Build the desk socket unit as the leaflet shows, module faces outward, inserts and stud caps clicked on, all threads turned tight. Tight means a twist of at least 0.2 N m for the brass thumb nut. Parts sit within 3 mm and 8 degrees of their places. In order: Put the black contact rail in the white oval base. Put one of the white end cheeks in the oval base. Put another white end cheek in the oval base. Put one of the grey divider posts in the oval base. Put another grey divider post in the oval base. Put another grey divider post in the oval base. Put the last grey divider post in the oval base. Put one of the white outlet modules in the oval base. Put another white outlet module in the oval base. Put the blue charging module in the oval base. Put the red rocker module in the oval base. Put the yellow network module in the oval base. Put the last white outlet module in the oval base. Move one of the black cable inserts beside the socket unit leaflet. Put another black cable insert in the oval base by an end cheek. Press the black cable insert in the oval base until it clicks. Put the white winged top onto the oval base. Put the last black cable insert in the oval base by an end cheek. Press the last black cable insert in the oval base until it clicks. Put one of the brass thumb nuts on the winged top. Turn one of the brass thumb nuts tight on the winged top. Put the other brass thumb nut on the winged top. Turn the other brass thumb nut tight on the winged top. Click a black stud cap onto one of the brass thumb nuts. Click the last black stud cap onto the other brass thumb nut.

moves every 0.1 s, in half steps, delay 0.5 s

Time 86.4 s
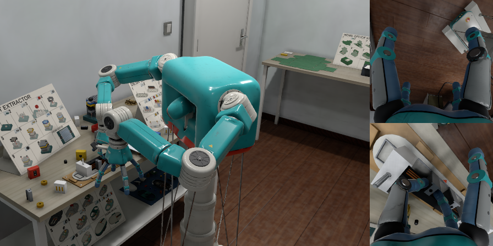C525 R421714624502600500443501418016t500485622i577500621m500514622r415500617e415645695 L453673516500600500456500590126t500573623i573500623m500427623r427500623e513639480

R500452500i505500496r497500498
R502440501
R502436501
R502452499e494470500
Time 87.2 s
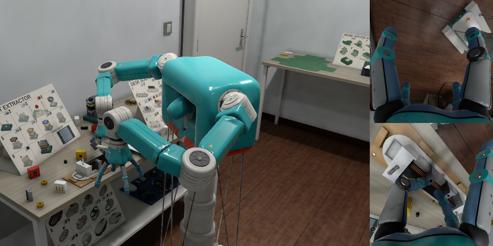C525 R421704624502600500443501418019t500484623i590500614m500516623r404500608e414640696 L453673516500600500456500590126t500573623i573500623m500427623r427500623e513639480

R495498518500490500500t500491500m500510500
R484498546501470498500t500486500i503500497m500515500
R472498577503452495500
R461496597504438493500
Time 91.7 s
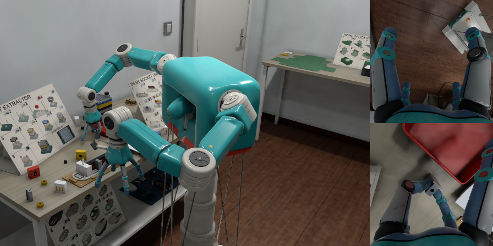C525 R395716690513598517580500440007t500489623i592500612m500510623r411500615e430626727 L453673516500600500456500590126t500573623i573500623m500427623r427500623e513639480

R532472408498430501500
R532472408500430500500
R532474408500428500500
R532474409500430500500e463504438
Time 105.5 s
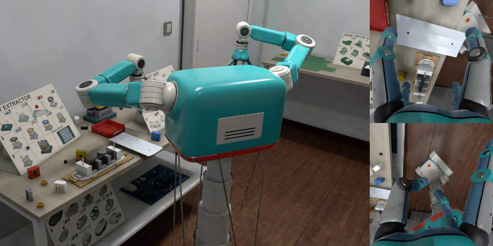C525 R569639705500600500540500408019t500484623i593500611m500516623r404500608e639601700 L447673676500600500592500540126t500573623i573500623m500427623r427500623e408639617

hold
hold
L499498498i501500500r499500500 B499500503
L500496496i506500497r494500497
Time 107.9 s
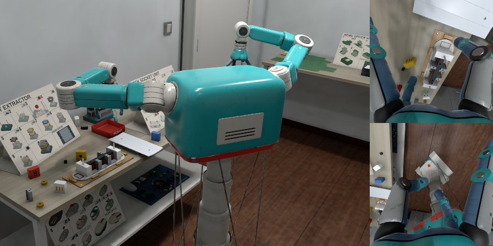C525 R567638706500600500542500409019t500484623i593500611m500516623r404500608e638601702 L415679656500600501588500547089t500554624i596500609m500452624r404500608e397630589

L419520407501492502500t500488499
L436518396500492500500t500494498i499500501m500511497r501500501
L451518386500494500500t500498500i500500499m500502500r500500501
L462518380500494500500t500496499i499500500m500506498
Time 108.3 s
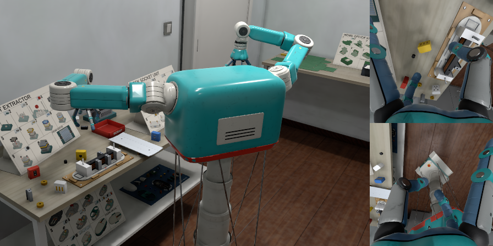C525 R567639706500600500542500409019t500484623i593500611m500516623r404500608e638601702 L392684642500600500586500551066t500544624i596500609m500465624r404500608e396624572

L470518378498494501500t500486496i497500503m500517493r504500503
L472518377498492501500t500499500i501500499m500498500r501500500
L472518377500492500500t500502501m500493502r497500498
L470516378500494500500r496500496
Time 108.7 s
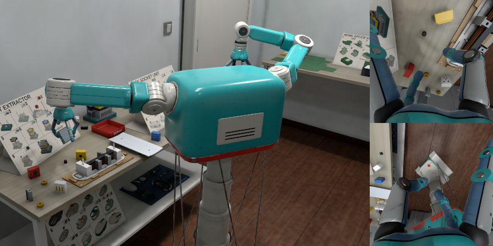C525 R567639706500600500542500409019t500484623i593500611m500516623r404500608e638601702 L376688621500600501583499556049t500534622i596500609m500472622r404500608e399616557

L470518378500494500500t500501501r497500497
L470518378500494500500i502500498r498500498
L471520380500494500500i502500498r499500499
L476526399498496501500i502500498
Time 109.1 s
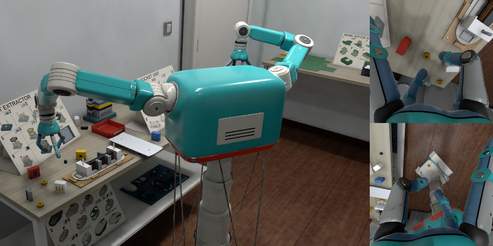C525 R567639706500600500542500409019t500484623i593500611m500516623r404500608e638601702 L369693595500600500580500560036t500528621i595500609m500478620r408500612e405601548

L487538441i502500498m500499500
L498540479499498498500i504500496
L502524495
R500498500 L502506499500500500500
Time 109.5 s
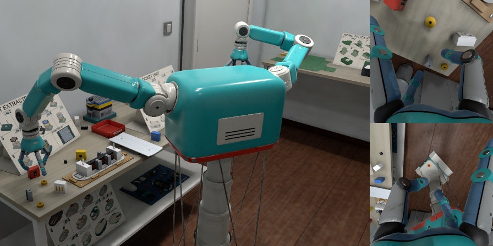C525 R567639706500600500542500409019t500484623i593500611m500516623r404500608e638601702 L362697569500600501577500564047t500531623i593500612m500470623r404500609e409594546

hold
hold
hold
hold
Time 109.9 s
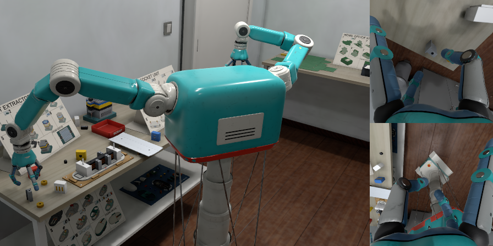C525 R567639706500600500542500409019t500484623i593500611m500516623r404500608e638601702 L359705558501600500576499565048t500530623i591500613m500469623r404500608e407599545

L499496498
R499498498 L498494496
hold
hold
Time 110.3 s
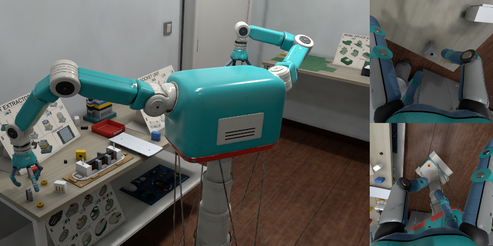C525 R567639706500600500542500409019t500484623i593500611m500516623r404500608e638601702 L359705558500600500576500565048t500530623i592500612m500469623r404500608e407599545

hold
L504524500501500502500t500495500m500504500
L507546501
L504546500503498501500t500495500m500504500
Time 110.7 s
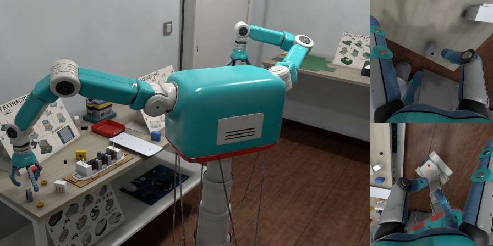C525 R567639706500600500542500409019t500484623i593500611m500516623r404500608e638602702 L359705558500600500576500565048t500530623i592500612m500469623r404500608e407599545

L500532500t500495500m500504500
L501524497t500495500m500504500
L502518499t500495500m500504500
L502510499t500495500m500504500
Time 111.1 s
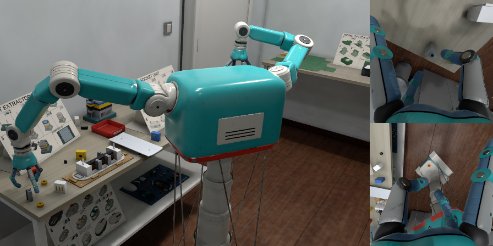C525 R567639706500600500542500409019t500484623i593500611m500516623r404500608e638602702 L359709558500600500576500565044t500528623i592500612m500471623r404500608e406600545

Lt500495500m500504500
Lt500495500m500504500
Lt500495500m500505500
Lt500495500m500505500
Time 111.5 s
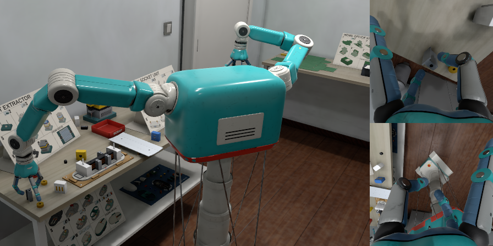C525 R567639706500600500542500409019t500484623i593500611m500516623r404500608e638602702 L359716558500600502575499566033t500522623i592500612m500475623r404500608e405607545

Lt500495500m500505500
Lt500495500m500505500
Lt500495500m500505500
Lt500495500m500505500
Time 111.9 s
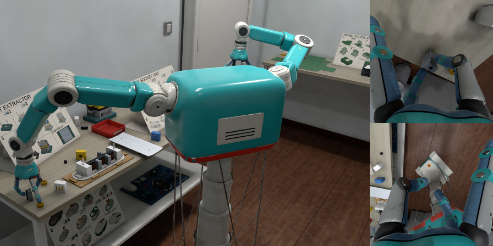C525 R567639706500600500542500409019t500484623i593500611m500516623r404500608e638602702 L360717558499600502575499566023t500516623i592500612m500480623r404500608e404608545

Lt500499499m500501499
Lt500496497i503500497m500508496r501500501
Lt500492494i501500499m500514492r504500503
L499494498t500489493i498500502m500517490r505500504
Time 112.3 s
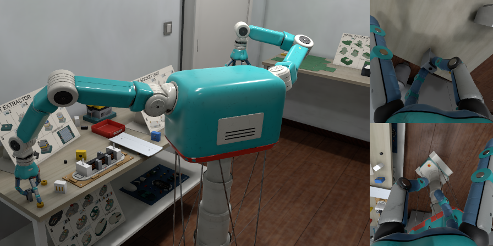C525 R567639706500600500542500409019t500484623i593500611m500516623r404500608e638602702 L360717558499600502575499566012t500510623i592500612m500485623r404500608e404608545

L500474500i496500503m500516491r505500504
L505450504i496500503r505500504
L523432531500496500500i496500503m500515492r505500504
L542422559500492500500i496500502r506500504
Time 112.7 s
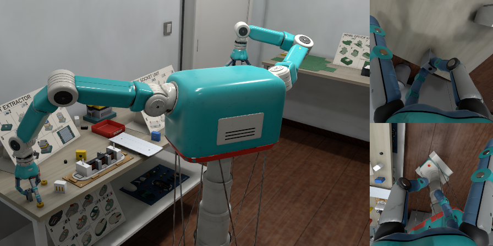C525 R567639706500600500542500409019t500484623i593500611m500516623r404500608e638602702 L360717558499600502575499566009t500508623i592500612m500487623r404500609e404608545

L554424578500490500500i498500502r506500504
L561430585499490498500i498500501r506500503
L565436588499490498500i496500502r506500503
L566444592500488500500i496500502r506500503
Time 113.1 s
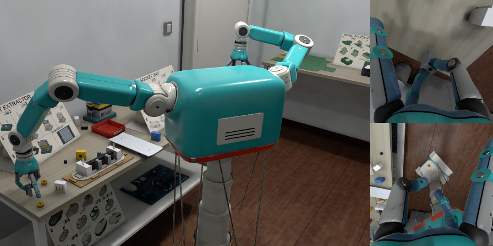C525 R567639706500600500542500409019t500484623i593500611m500516623r404500608e638602702 L360710559499600501575500566007t500508622i588500616m500487622r410500613e406603545

L569460597502488499500i496500502
L571478600501488497500i496500502r503500502
L574498601499488498500i496500502r503500502
L576514600499488498500
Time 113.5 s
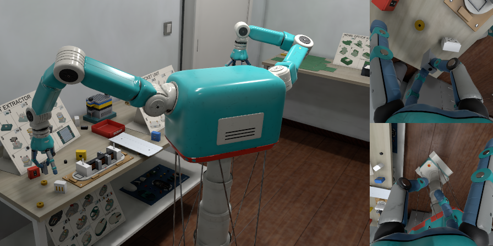C525 R567639706500600500542500409019t500484623i593500611m500516623r404500608e638602702 L373694576499600501570500571007t500508622i584500618m500487622r417500618e411589547

L572522598501488497500
L564526591502488499500t500490495i498500501r502500501e444666493
L541536560
L519542528
